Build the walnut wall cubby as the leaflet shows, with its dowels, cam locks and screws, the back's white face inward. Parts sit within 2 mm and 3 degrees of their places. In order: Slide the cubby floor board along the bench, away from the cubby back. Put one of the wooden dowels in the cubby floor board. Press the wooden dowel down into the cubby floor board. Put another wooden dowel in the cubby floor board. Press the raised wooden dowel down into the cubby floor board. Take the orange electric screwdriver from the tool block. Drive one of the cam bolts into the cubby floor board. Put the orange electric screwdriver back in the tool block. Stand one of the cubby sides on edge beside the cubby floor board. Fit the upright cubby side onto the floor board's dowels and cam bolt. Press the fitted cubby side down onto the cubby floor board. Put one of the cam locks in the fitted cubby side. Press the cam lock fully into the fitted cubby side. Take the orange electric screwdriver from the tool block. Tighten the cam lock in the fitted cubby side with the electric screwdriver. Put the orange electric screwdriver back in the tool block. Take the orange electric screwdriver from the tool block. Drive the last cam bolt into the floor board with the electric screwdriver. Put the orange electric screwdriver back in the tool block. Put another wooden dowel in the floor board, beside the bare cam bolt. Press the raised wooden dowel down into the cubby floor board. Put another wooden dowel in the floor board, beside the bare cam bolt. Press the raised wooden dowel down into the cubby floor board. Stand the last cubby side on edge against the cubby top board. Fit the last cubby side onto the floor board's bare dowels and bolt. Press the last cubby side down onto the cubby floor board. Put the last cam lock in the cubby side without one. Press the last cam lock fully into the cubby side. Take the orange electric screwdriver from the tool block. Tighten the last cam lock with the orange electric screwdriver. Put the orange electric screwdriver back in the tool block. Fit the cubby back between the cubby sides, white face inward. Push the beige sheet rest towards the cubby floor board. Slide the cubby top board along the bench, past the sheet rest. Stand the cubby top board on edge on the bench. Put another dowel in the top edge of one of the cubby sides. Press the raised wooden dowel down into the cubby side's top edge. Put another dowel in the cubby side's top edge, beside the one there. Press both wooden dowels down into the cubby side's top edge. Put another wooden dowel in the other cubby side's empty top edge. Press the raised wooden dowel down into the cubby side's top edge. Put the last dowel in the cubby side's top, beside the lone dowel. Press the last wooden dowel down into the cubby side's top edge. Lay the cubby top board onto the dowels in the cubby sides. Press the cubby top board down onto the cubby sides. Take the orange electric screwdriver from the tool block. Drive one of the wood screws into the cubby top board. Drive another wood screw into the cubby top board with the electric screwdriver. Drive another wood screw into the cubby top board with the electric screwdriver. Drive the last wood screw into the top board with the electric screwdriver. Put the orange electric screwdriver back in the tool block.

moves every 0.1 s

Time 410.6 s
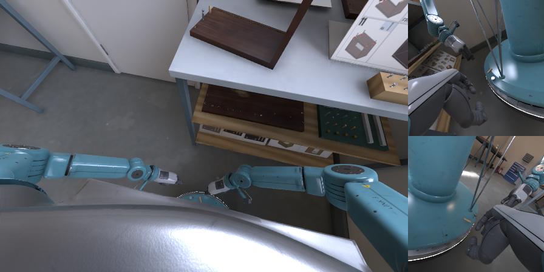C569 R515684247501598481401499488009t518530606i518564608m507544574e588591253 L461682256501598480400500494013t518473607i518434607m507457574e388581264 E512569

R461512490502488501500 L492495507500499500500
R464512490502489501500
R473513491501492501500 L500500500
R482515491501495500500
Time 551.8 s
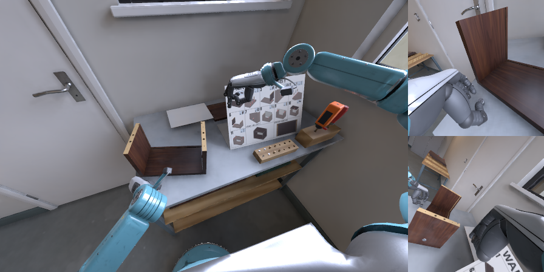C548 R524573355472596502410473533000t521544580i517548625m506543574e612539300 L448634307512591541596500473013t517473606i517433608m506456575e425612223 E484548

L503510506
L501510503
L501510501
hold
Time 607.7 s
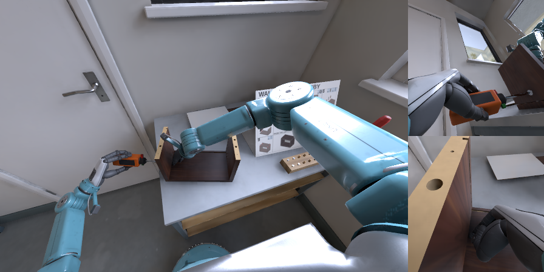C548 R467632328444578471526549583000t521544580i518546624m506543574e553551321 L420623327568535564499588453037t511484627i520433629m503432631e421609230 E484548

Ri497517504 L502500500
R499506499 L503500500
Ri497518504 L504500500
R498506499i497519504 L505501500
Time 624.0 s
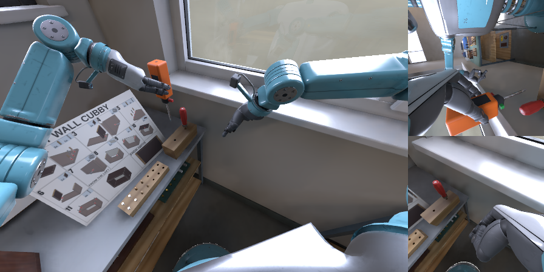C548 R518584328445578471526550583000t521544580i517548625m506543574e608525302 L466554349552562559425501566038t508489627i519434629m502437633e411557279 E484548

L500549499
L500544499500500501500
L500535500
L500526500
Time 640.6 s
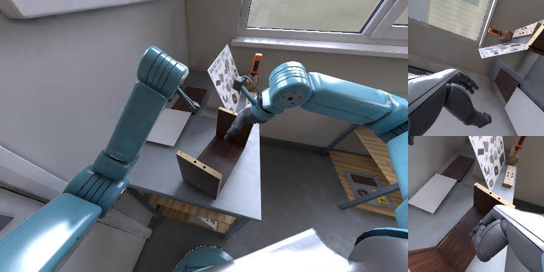C548 R519584325445578471526550583000t521544580i517548625m506543574e609549301 L474560358463581545469534411062t515492624i521415625m504414625e443575278 E484548

Li500499500
Lt518491501i501489499m500495501
Lt545467493i502471493m500477501
Lt553443476i504452479m500453492
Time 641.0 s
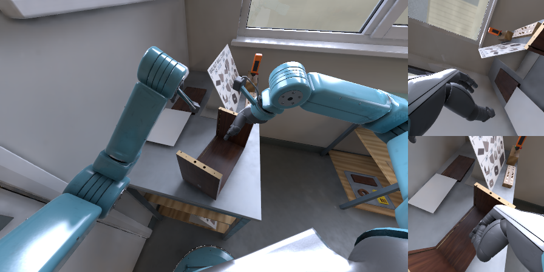C548 R519584325445578471526550583000t521544580i517548625m506543574e609549301 L474560358463581545469534411063t536482625i522402624m504406627e443575278 E484548

Lt533428459i505457475m501446481
Lt496433455i503475482m501459478
Lt487460471i502490490
Lt487484489i500496496
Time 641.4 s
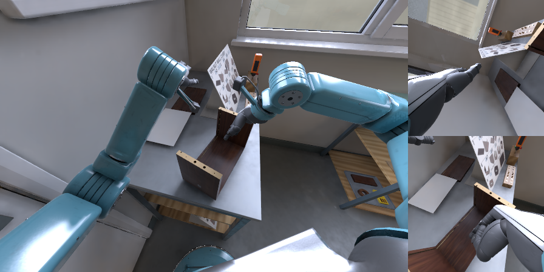C548 R519584325445578471526550583000t521544580i517548625m506543574e609549301 L474560358463581545469534411033t564402577i526360600m504349606e443575278 E484548

Lt496501502i496510510m500506505
Lt494515511i490541527m499552522
Lt487529513i491573528m500595501
Lt475540506i496576514m502592468
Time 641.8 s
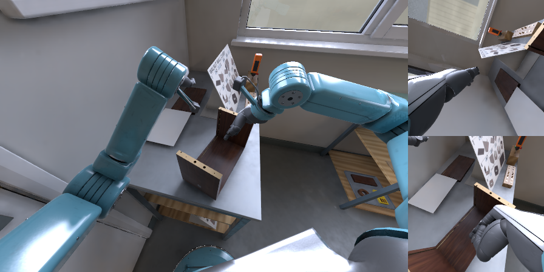C548 R519584325445578471526550583000t521544580i517548625m506543574e609549301 L474560358463581545469534411000t554413587i517397625m503405625e443575278 E484548

Lt469542494i499550501m503552450
Lt477529493i500521497m502515467
Li500507498
Lt494504498m500500496
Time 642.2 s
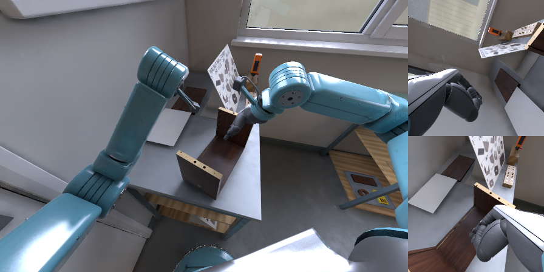C548 R519584325445578471526550583000t521544580i517548625m506543574e609549301 L474560358463581545469534411000t525453582i516446626m506456577e443575278 E484548

Rt500500501i500501500 Lt497502499i501504499m500500498
Rt500500510i499510503m500500505
Rt498490532i498530505m499507525 Lt499501499i500501500
Rt495464542i500542503m498531545
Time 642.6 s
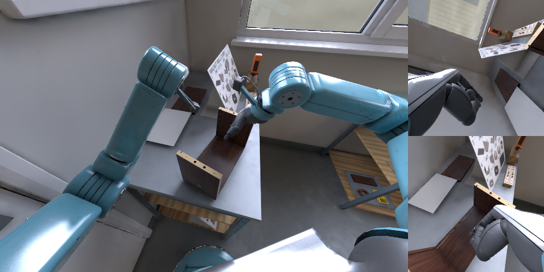C548 R519584325445578471526550583000t521544593i516559627m505543583e609549301 L474560358463581545469534411000t521456581i517451625m506456574e443575278 E484548

Rt495446531i501544498m499557543
Rt497458513i502531495m500555523
Rt499476500i503517496m499528505
Rt499490498i504507498m500513499
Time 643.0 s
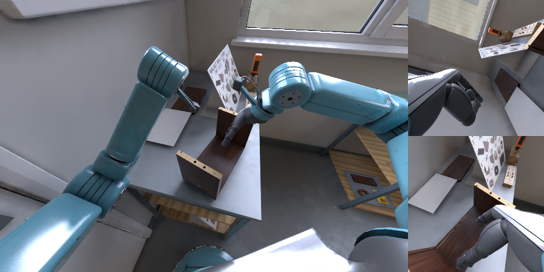C548 R519584325445578471526550583091t516494625i518601626m505599626e609549301 L474560358463581545469534411000t521456580i517452625m506456574e443575278 E484548

hold
hold
hold
hold
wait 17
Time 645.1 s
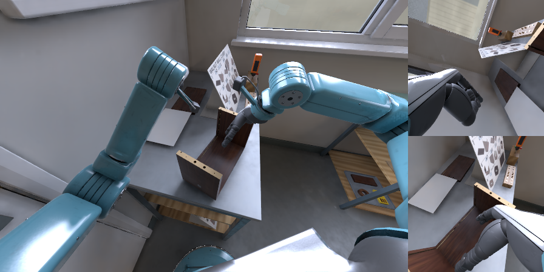C548 R519584325445578471526550583096t515488623i521606624m504606625e609549301 L474560358463581545469534411000t521456580i517452625m506456574e443575278 E484548

R496498504499503501500t500508501i500493501m500497500 L499502508e496495503
R492496510497507502500t500513501i500487501m500491500 L497506517500499499500e490489506
R486493517495511503500t500515501i500486501m500488500 L488515523500497497500e479489505
R482491522493513503500t500513500i500488500m500488500 L478525524500495495500e471491502
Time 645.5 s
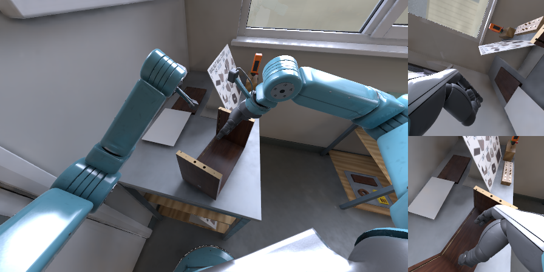C548 R515582330439575473534555577077t515502624i521591626m504596625e605549304 L471564365463582543472535410000t521456580i517452625m506456574e439572280 E484548

R480491524492515504500t500513500i500488500m500488500 L471531523500495494500e468494499
R479492525492516505500t500513500i500489500m500488500 L469533523500494493500e476501496
R479494525493517505500t500506500i500494500m500488500 L469535523500494493500e487507494
R479496526493517504500t500504500i500495500m500490500 L470536523500494493500
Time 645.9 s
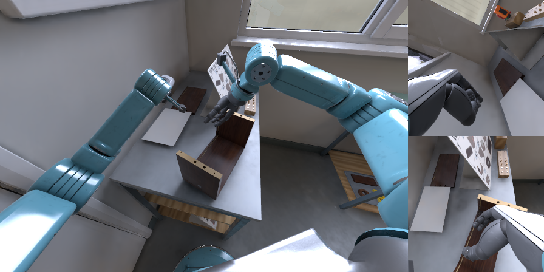C548 R505578341429568480546566560051t515514624i521580626m505581625e595550311 L458579374467586540484536408000t521456580i517452625m506456574e430572279 E484548

R479498525492517504500t500503500i500496500m500495500 L469534523500494493500
R479500525492517505500m500497500 L469534523500494493500
R479501525493517505500t501510499i500492499m500496499 L469535523500494494500
R479501525493516505500t500501500i500499500m500499500 L469535522500494494500
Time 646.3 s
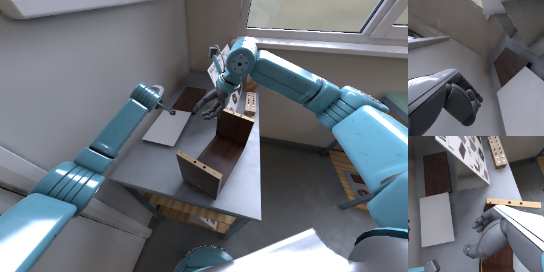C548 R496578352421561491553575539039t516520624i521573625m505575625e585551316 L445594384472589536496537407000t521456580i517452625m506456574e429573278 E484548

R478502525492516505500i500502500 L470534522500494494500
R478505525492517504500 L472535519500495494500e506489507
R479511525493517504500 L480536507501496496500e498498501
R479518525493517504500 L488536495501498498500
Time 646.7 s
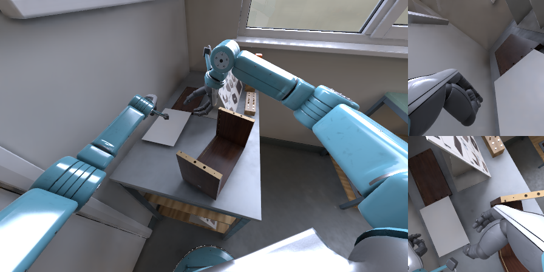C548 R487581363417556503555582517044t515518624i521577625m505576625e573552319 L435609389476591535505537407000t521456580i517452625m506456574e431570279 E484548

R478527524493517505500 L495532492
R478534524493516505500 L498524495
R480539523493515504500 L500516498
R483538520494514504500 L501510499
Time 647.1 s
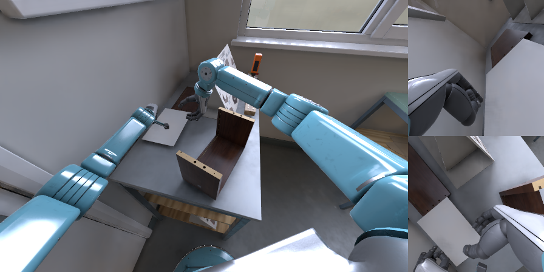C548 R478595373416551516551586495044t515518624i521577625m505576625e560557319 L434618387476591535505537407000t521456580i517452625m506456574e430575277 E484548

R487531515496511503500e478507498 L501505500
R491522510497507502500
R495511505499504501500
hold
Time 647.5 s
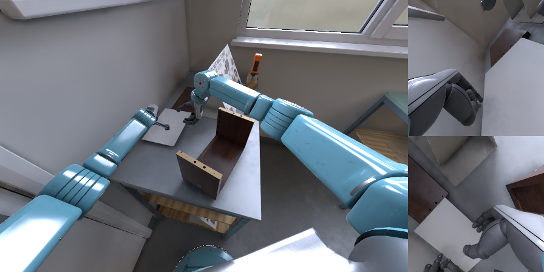C548 R474603377416550522548587487044t515517624i521577625m505576625e553560318 L435619387476591535505537407000t521456580i517452625m506456574e431575277 E484548

hold
hold
hold
L498500498497501500500
L497500496494502500500
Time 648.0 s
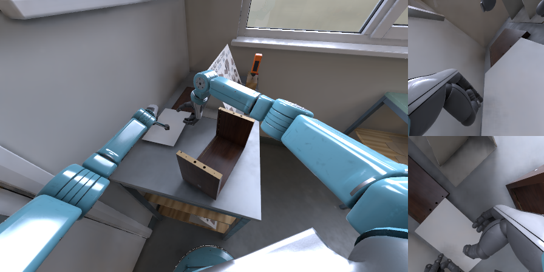C548 R474603377416550522548587488044t515517624i521577625m505576625e553560318 L434619387477591533505535407000t521456580i517452625m506456574e431575277 E484548

L496500494492503500500
L497500493492503500500
L497499494492503500500
L497500494492504499500
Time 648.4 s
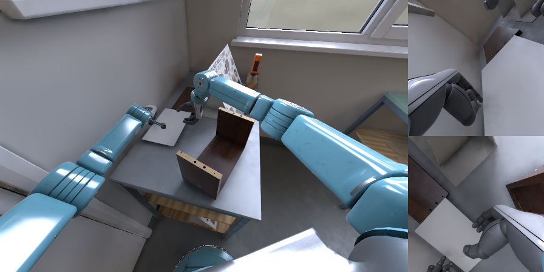C548 R474603377416550522548587488044t515517624i521577625m505576625e553560318 L433619384478594524501525403000t521456580i517452625m506456574e429573278 E484548

L498503496494503499500
L498506497496501500500
L500505499
L500503500
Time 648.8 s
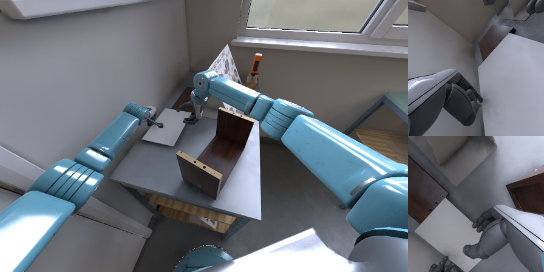C548 R474603377416550522548587488044t515517624i521577625m505576625e553560318 L432621382479596518498518402000t521456580i517452625m506456574e429572278 E484548

L499503500
L499503500
R500500501 L499504500
L499505500
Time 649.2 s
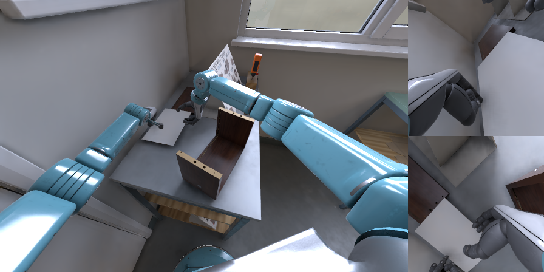C548 R474603377416550522548587488044t515517624i521577625m505576625e553560318 L432622383479596519498519402000t521456580i517452624m506456574e429572279 E484548

L499506500
R500500500 L499506500
L500506499
L500505499
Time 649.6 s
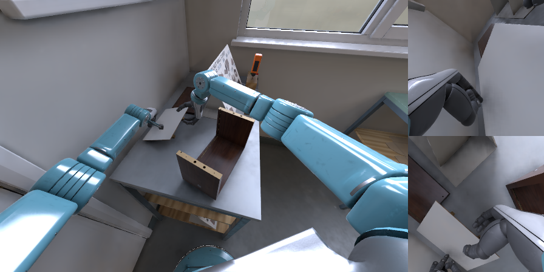C548 R474603377416550522548587488044t515517624i521577625m505576625e553560318 L432623382479596519498519402000t521456580i517452624m506456574e430572279 E484548

hold
Li500501500
L500502500
hold
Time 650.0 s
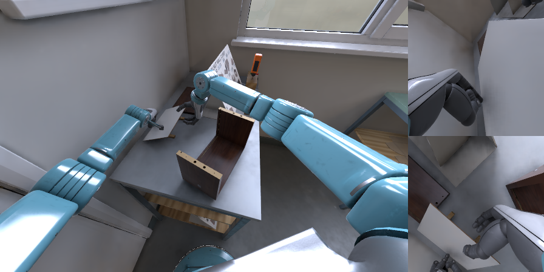C548 R474603377416550522548587488044t515517624i521577625m505576625e553560318 L432624382479596519498519402000t521456580i517453624m506456574e430572279 E484548

hold
hold
R500505501500500502500
R498509502501500504500 Li500499500
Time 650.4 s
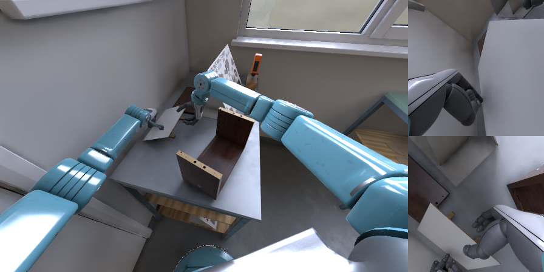C548 R474605377415548522547588488044t515517624i521577625m505576625e553560318 L432624383479596519498519402000t521456580i517453624m506456574e430572279 E484548

R494512503501500504500
R489512504501500503500
R484511505501500502500 Li500498501
R483510505
